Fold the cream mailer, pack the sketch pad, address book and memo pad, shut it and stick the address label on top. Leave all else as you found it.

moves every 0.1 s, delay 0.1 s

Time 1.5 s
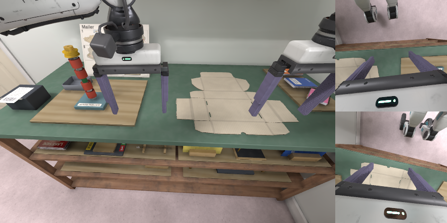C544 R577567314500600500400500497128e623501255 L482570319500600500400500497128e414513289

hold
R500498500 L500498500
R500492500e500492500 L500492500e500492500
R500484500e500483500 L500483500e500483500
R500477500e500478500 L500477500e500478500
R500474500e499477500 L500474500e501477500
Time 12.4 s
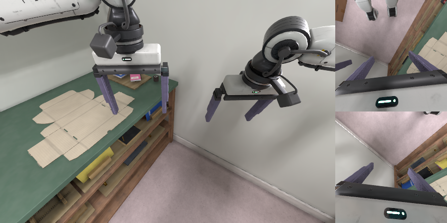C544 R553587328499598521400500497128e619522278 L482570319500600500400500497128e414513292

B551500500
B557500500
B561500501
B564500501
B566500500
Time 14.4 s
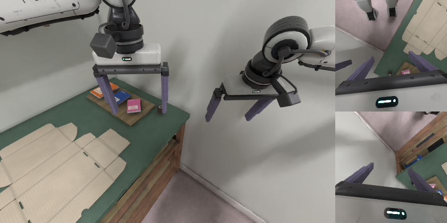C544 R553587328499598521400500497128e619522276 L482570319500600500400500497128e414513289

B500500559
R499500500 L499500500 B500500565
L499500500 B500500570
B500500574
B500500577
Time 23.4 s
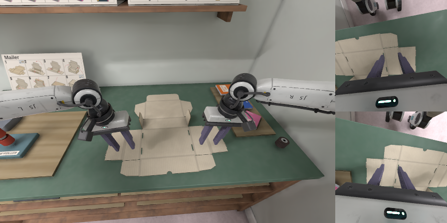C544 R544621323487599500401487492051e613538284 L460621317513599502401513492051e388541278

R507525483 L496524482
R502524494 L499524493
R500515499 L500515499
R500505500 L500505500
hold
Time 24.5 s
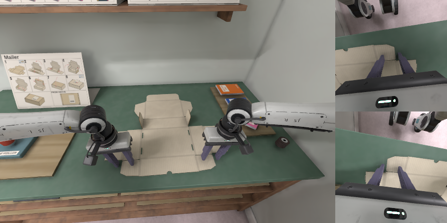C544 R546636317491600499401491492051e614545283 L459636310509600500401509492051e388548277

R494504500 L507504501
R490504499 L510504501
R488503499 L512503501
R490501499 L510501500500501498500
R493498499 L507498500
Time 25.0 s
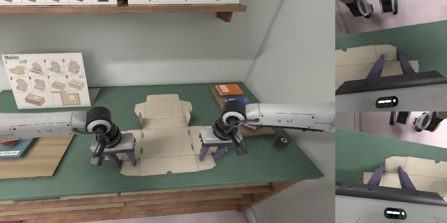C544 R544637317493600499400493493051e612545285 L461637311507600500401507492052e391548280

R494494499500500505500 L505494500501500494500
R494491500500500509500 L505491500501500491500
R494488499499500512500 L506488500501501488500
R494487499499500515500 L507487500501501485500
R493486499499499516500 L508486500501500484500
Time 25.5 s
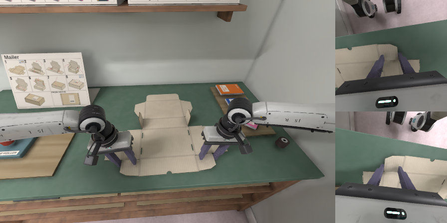C544 R544634317485599499401485493052e616545281 L461634310515599501401515492052e387548276

R492485499499499515500 L509485500501500485500
R490485499499500512500 L510485500501500488500
R488486499500500509500 L512485500501500491500
R486486499 L514486501
R483487499e497493505 L517487501
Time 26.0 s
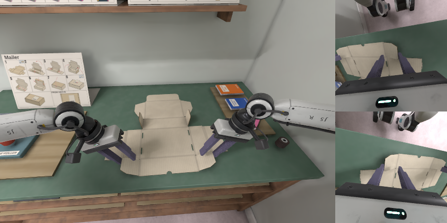C544 R542626317465594497407465493052e623545274 L463626311535594503407535492052e379547267

R481488498 L519488501e506496509
R478489498 L522489501e508495511
R476492498499500504500 L525491501500501495500e508498510
R474495498499500507485 L526495501500501493485
R474500498499500509500 L525501501501500492500
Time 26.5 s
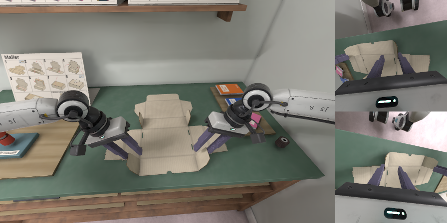C544 R534618316464593497407463493051e620541278 L471618312537593503407537493051e382544272

R476507498499499510500 L523507501501500490500
R477514498499499510500 L523514501500501490500
R477521498499500508500 L523521501499500492500
R479523499499501506500 L519529501500500495500
R482517499500500505500 L518519502501500495500
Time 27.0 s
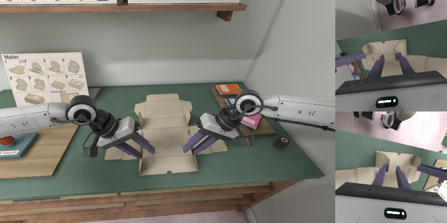C544 R522619315451587496413450493036e618546280 L482618312549587503413549493051e385549274

R487518498 L513518500
R491520499 L509519501
R495518500 L505518501
R499513500 L502513500
R505497501501501498500 L495497499500500502500
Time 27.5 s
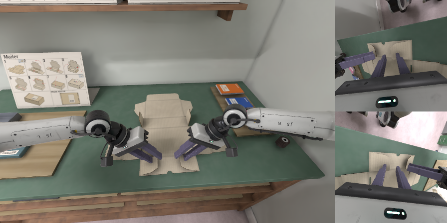C544 R514630314446584495416446493036e614552282 L491630312554584504416554494036e389556277

R511481502501500496514 L488481499500500504514e494485498
R517468504500500495500 L482468502500500505500e492477497
R522463507500500493500 L477464503499500507500e491474496
R529467514501500490500 L470467510499500510500
R535474521501500487500 L463473516499500513500
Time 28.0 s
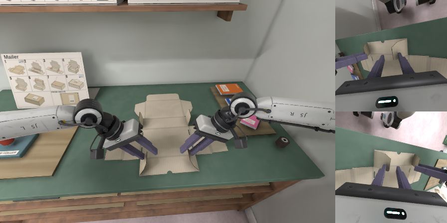C544 R520621316451587496413451493038e617545281 L485621313549587504413549493050e386548275

R540487527500500487500e497483503 L456486520498500513500e501488501
R542499529500500487500e496488504 L453499522498500513500e498491499
R543509529501500488500e496495504 L452510522499500512500e499494500
R544515529501500489500 L452515522500500511500e500497500
R544517529501500489500 L453517522499500511500
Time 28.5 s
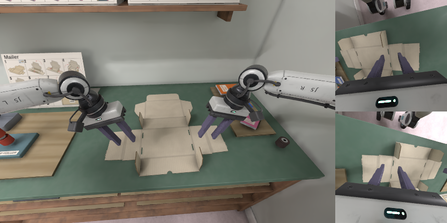C544 R543614330474597498404474493050e616538282 L460614323526597502404526492050e385541274

R541519526501500489500 L456518520499500511500
R532521521501500491500 L465521515500500509500
R523523514501500494500 L475523511500500506500
R512524508 L487523506500500503500
R504521503501500499500 L496521502
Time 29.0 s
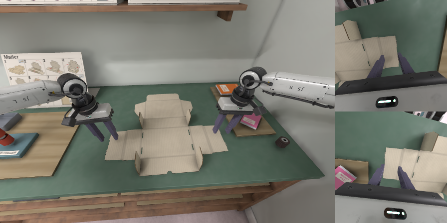C544 R563625342490599499401490493050e613540284 L439625333510600500401510492050e386542276

R500513500 L500513500
hold
hold
hold
R501508501 L501508500
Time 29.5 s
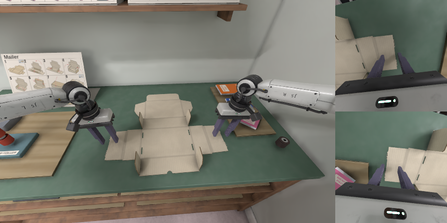C544 R563631343491600499401491492050e612543285 L438631333509600500401509492050e386545276

R501515502 L501515500
R500516501 L501517500
R499513500 L502513501
R496507500 L504507500
R493504500 L507504500
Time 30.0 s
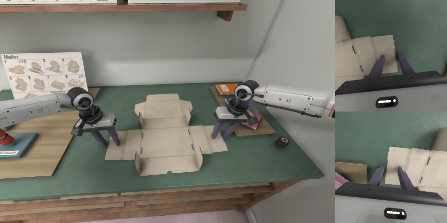C544 R564636343491600499401491492050e611546286 L438636333509600500401509492050e388547277

R489504499 L510504501
R487503499 L513503501
R489501499 L510501500
R493498499 L507498500
R494496500 L506496500
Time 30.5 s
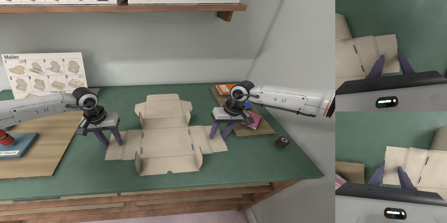C544 R561637343493600499401493493050e609546287 L440637334507600501401507492051e389548279

R494493500 L506493500
R494491500 L506491500
R493490499 L507490500
R492489499 L508489500
R490488499 L509488500
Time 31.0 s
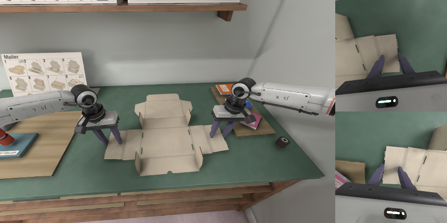C544 R561634343493600499401493493051e610544287 L441634334507600500401507492051e389546278

R489489499e499492501 L510488500
R488489499 L512489501
R486488499 L514489501
R484488499 L516488501
R481489498 L519488501
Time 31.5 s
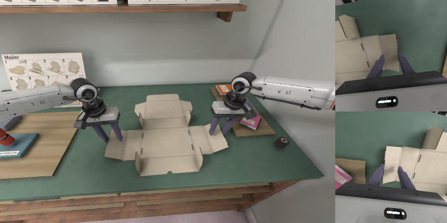C544 R559628343493600500400493493051e609541287 L443628334507600500401507492051e390544279

R479490498 L521490501
R477493498 L523492501
R478495498 L522494501
R492492499 L507493500
R510492501 L489492499
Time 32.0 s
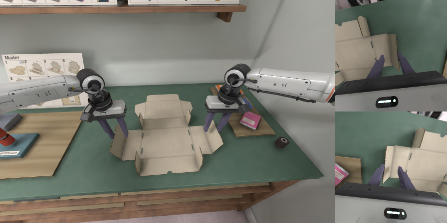C544 R551621343493600500401493493050e606538290 L451621335507600501401507492050e394542283

R525500502 L475499498e483497486
R529512502 L471512497e483501484
R520526502 L480526498
R507531501 L494531500
R492519499 L508519501
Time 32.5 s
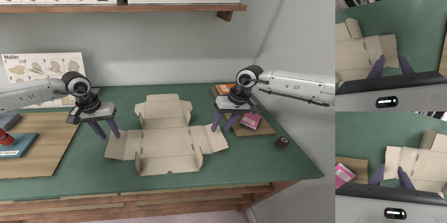C544 R561625343491600499401491493050e611541286 L441625334509600501401509492050e387542277

R481500499500500499480 L519501502501500501480
R475491498501499498500 L525491502501500502500
R469492498501499499460 L531491502500501501460
R476499498500499500462 L526499502500501499462
hold
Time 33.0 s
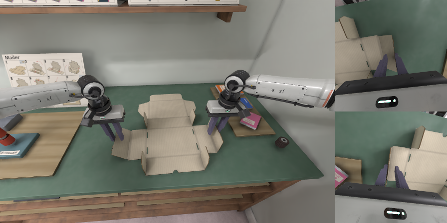C544 R553627343495600500400495492016e606541290 L449626335504600500400504492016e394543283

R486498499
hold
hold
hold
hold
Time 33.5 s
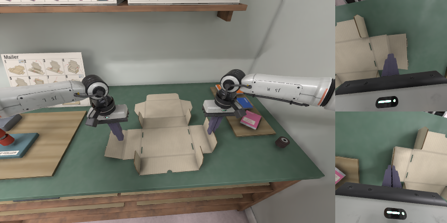C544 R551626342495600500400495492002e605541290 L451626335505600501400505492000e394543283

L500500500500500500540
L500500500500500500540
L500500500500500500540
L500500500500500500540
L500500500500500500527
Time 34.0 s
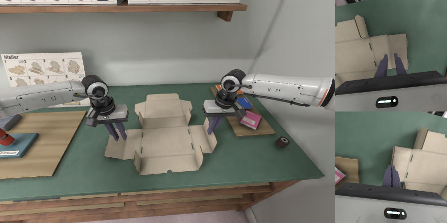C544 R551626342495600500400495492002e605541290 L451626334505600501400505492034e394543283

hold
L498500500
L487498500500500498500
L475497500500500496500
L472501499
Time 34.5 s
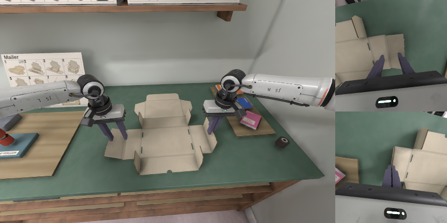C544 R551626342495600500400495492002e605541290 L447626334507600501401507492050e392543282

L478507499
L488516500
L497521500
L506515500
L512505501
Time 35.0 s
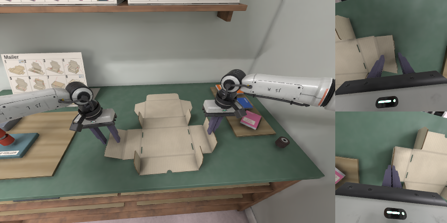C544 R551626342495600500400495492002e605541290 L440632334509600501401509492050e388546277

L513495502
L513489501
L516486501
L518488501500501499479e508491508
Re500497499 L518492501500501501500e510492509
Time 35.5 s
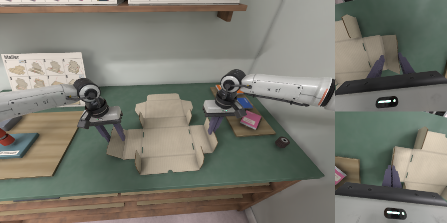C544 R551626343496600500400496492002e605541290 L446628335508600501401508492051e391545280

L514495501500500503500
L509498500
hold
L502501500
L501501500500500499470
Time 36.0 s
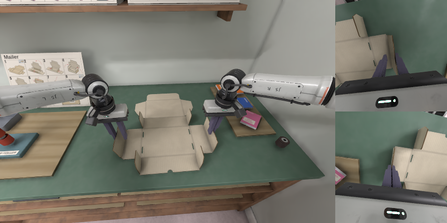C544 R551626342496600500400496492002e605540290 L451626335505600501400505492030e395542284

hold
hold
L500500500
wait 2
R498496501500500500500 L501496500499500501500
R497491502500500499500 L503491500499500502500
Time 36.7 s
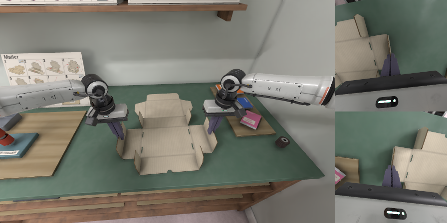C544 R551626342495600500400495492002e605540290 L451626335506600501400506492002e395542283

R494485502500500497500 L506485500499500503500
R491480501500500497500 L509481501500501503500
R486478500500501497500 L513478501500501503500
R482477499500501497500 L518477501500501503500
R478479498500500497500 L522480502500501503500
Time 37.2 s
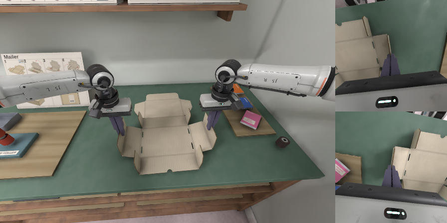C544 R549619343501600500400501492002e601535293 L453619335499600500400499492002e399538286

R476483498500500498518 L525483502500501503518
R474487498500501498500 L526488502499501502500
R476492499500501498533 L524492502499501502533
R486496500 L514496501
R495498500
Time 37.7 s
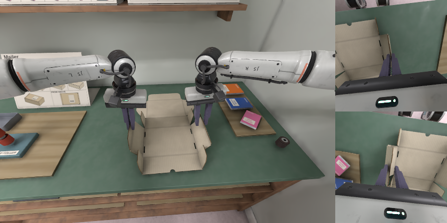C544 R536609342510600501401510492035e590531298 L466609336490600499401490492016e412533293

L501499500
R499498500500499501515 L500497501500500499515
R499487500500500503500 L501486501501500497500
R499475499499501506540 L502475500501499494540
R499475497499503507540 L506476496499495492540
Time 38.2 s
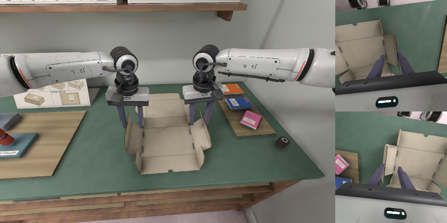C544 R535606342508600501401508492050e590530297 L467606336493600499401493492050e411532293

R499483494499507506521 L511484494497490492540
R499493490499516504500e509494495 L518499491495482492536
R499501485498524502500 L524510487493476492500
R499506482497528502500 L527514485492473492500
R499508482497529502500 L528514486492473492500e502510502
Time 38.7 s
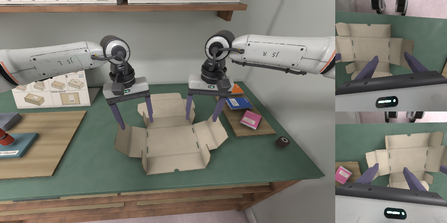C544 R534599337498600499401498515092e596526294 L475601332508599494406506467107e409533292

R499509482498529502500 L528515487492473492500e499509500
R499509482498529502500 L528515486492473492500
R499508482497529502500 L527515486492473492500
R498508482497529502500 L527514488492472492500
R498509482497528502500 L528514488492472492500
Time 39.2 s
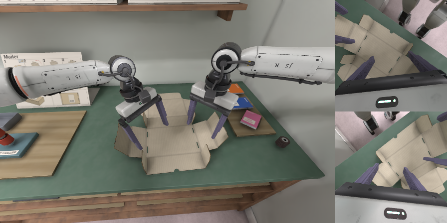C544 R533603327493600497425497566092e602528291 L490609325528595488437509423126e408539292

R499509482498528502500e511500493 L528514488492473491500
R499509483498529502500e510498493 L527514488492473491500
R499509484497529502500 L525515489492473492500
R499510486497527502500 L522516491493475493500
R499512489498523502500 L518518493494479493500
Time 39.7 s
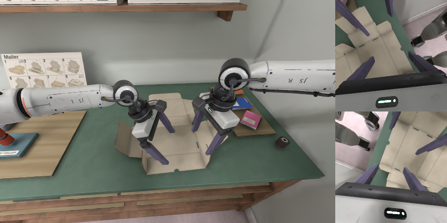C544 R533609318488599498470498595092e608528288 L505617318547588494485501401126e406546291

R499520491499514501500 L512521495496488496500
R500527494 L506523497
R500530498 L503524499
R500530500 L501525500
R500526502e495510504 L500523500
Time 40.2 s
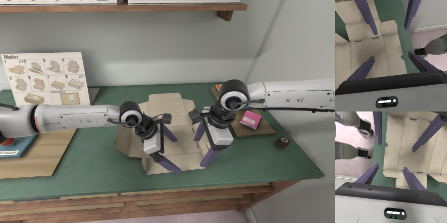C544 R532620314486599499492500600092e609534287 L511629316553585499505495400126e408553290

R500521503e495507504 L499520500e502508499
R500512502 L499512500
L499512499
hold
hold
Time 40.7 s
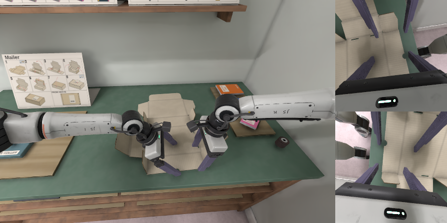C544 R532630315486599499492500600092e607538289 L511635317554584502505499400125e408556290

L499510499496500501500
hold
R500501502
hold
R500501502
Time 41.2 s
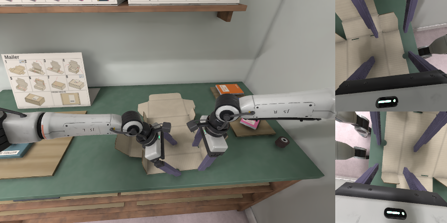C544 R532630315486599499492500600092e607538289 L511635317554584502505499400125e408556290

hold
hold
hold
R505500502 L498501499
R510500504500499500500 L500493499
R512500504500498500500 L510491501497498501500
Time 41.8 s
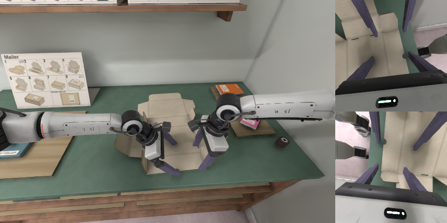C544 R534630315486599499492500600092e608538288 L511634316553585501505498400126e408556290

R511499503 L520493503498497500500
R511500503500499500500 L518501503499498500500
R510500503500498500500 L511507502
R506500501 L504511501
R502500500 L501512500
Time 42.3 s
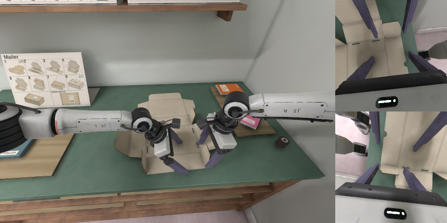C544 R539629317486599499488500599092e612538285 L518634317553585501508496400126e414556292

L499511499
L499511499
hold
hold
R500499509 L500512496
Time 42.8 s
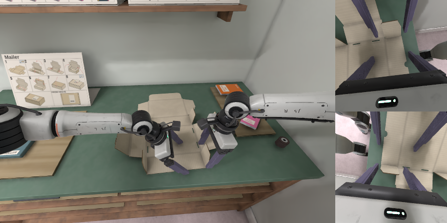C544 R540629317486599499488499599092e612538286 L519635318554584504509499400126e414557293

R500497515 L500513494
R500494515 L500513493
R500489515500500498500
R499486518502500496500
R498484520503500495500
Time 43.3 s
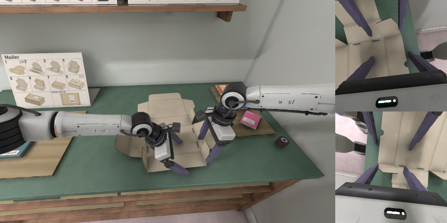C544 R540626322488599497488502599093e610537288 L519635318554584506510501400126e414557293

R498484524503501494500
R497486526502500493500
R497490527502500495500
R498495527
R498501526
